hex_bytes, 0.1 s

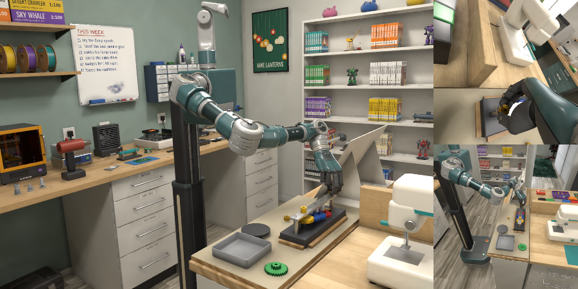R 385 437 1226, -1 100 0, 21 1 -98, 12, tips 16 34 123, 23 60 124, 5 62 124, -10 43 56, -22 42 51. Base. Camera 550, -1 20 98, 100 5 0

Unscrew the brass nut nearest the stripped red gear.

8017FB8037FB81872DFFF800800800800800800800800800800800800800800800800800800
